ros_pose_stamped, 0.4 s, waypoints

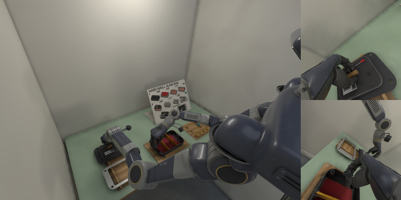R 516 104 869, 1 19 -98, 7 98 19, 6, tips 16 35 124, 25 55 126, 7 56 125, -10 43 55, -22 42 51. L 674 340 861, 0 0 -100, -100 -5 0, 20, tips 15 -30 124, 24 -64 125, 6 -65 126, -10 -40 66, -21 -39 60. Base. Camera 4 522 1623, 69 -49 -53, -57 -82 3
right_pose: {position: {x: 0.5160, y: 0.1045, z: 0.8691}, orientation: {x: 0.036, y: 0.995, z: 0.097, w: 0.001}}
right_gripper: {position: 0.0057}
right_thumb: {thumb_x: 0.0156, thumb_y: 0.0350, thumb_z: 0.1241}
right_index: {index_x: 0.0246, index_y: 0.0553, index_z: 0.1257}
right_middle: {middle_x: 0.0069, middle_y: 0.0560, middle_z: 0.1252}
right_ring: {ring_x: -0.0102, ring_y: 0.0428, ring_z: 0.0555}
right_little: {little_x: -0.0219, little_y: 0.0421, little_z: 0.0509}
left_pose: {position: {x: 0.6743, y: 0.3400, z: 0.8614}, orientation: {x: 0.723, y: -0.691, z: 0.001, w: 0.000}}
left_gripper: {position: 0.0196}
left_thumb: {thumb_x: 0.0154, thumb_y: -0.0297, thumb_z: 0.1244}
left_index: {index_x: 0.0238, index_y: -0.0639, index_z: 0.1253}
left_middle: {middle_x: 0.0060, middle_y: -0.0648, middle_z: 0.1255}
left_ring: {ring_x: -0.0098, ring_y: -0.0401, ring_z: 0.0658}
left_little: {little_x: -0.0215, little_y: -0.0393, little_z: 0.0597}
base: {forward: 0.0000, left: 0.0000, turn_left: 0.000}

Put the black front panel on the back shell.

right_pose: {position: {x: 0.5155, y: 0.1056, z: 0.8641}, orientation: {x: 0.035, y: 0.995, z: 0.097, w: 0.000}}
right_gripper: {position: 0.0000}
right_thumb: {thumb_x: 0.0181, thumb_y: 0.0520, thumb_z: 0.1180}
right_index: {index_x: 0.0224, index_y: 0.0465, index_z: 0.1225}
right_middle: {middle_x: 0.0059, middle_y: 0.0490, middle_z: 0.1222}
right_ring: {ring_x: -0.0103, ring_y: 0.0430, ring_z: 0.0552}
right_little: {little_x: -0.0211, little_y: 0.0412, little_z: 0.0515}
left_pose: {position: {x: 0.6744, y: 0.3400, z: 0.8612}, orientation: {x: 0.723, y: -0.691, z: 0.001, w: 0.000}}
left_gripper: {position: 0.0197}
left_thumb: {thumb_x: 0.0154, thumb_y: -0.0296, thumb_z: 0.1245}
left_index: {index_x: 0.0238, index_y: -0.0640, index_z: 0.1253}
left_middle: {middle_x: 0.0060, middle_y: -0.0646, middle_z: 0.1255}
left_ring: {ring_x: -0.0098, ring_y: -0.0400, ring_z: 0.0658}
left_little: {little_x: -0.0208, little_y: -0.0394, little_z: 0.0591}
base: {forward: 0.0003, left: 0.0000, turn_left: 0.000}
